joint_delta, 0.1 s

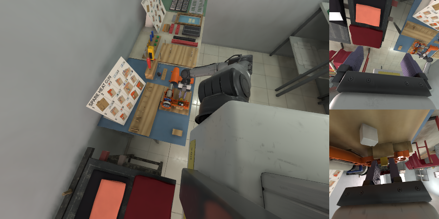R joints -52 48 18 91 101 -69 -123, 105 -495 928, 3 64 -77, -100 5 0, 26. L joints 124 32 -94 101 121 -99 70, 454 119 1521, 0 0 -100, 0 -100 0, 94. Torso joints 587. Base. Head -80 69. Camera 170 -55 1710, 6 -36 -93, -98 -17 0

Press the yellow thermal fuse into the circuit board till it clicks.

R436490562605407527598518 L501500500500500499500500 B500500500 E500500
